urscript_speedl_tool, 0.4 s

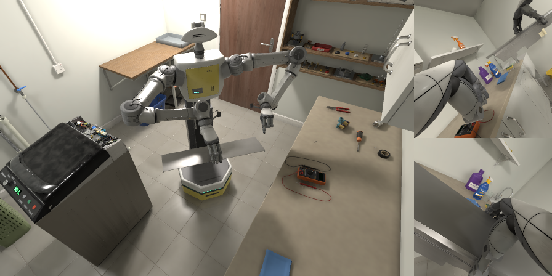R 16 769 680, 8 97 -24, 27 -26 -93, 104, tips 7 -21 128, 25 118 131, 7 114 132, -11 116 129. L 322 841 916, -4 76 -64, 5 65 76, 0, tips 23 -48 87, 19 -52 135, 6 -47 81, -10 -44 72. Base. Camera 1928, -2 70 72, 100 3 0

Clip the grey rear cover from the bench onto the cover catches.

speedl(in_tool([0.001, 0.001, 0.001, 0.00, 0.00, 0.00]), a=5) # right
rq_move(0) # right
set_thumb([0.000, 0.000, 0.000]) # right
set_index([0.000, 0.000, 0.000]) # right
set_middle([0.000, 0.000, 0.000]) # right
set_ring([0.000, 0.000, 0.000]) # right
speedl(in_tool([-0.002, 0.000, 0.001, 0.00, 0.00, 0.00]), a=5) # left
rq_move(255) # left
set_thumb([0.000, 0.000, 0.000]) # left
set_index([0.000, 0.000, 0.000]) # left
set_middle([0.000, 0.000, 0.000]) # left
set_ring([0.000, 0.000, 0.000]) # left
set_base([-0.138, 0.024, -0.232])
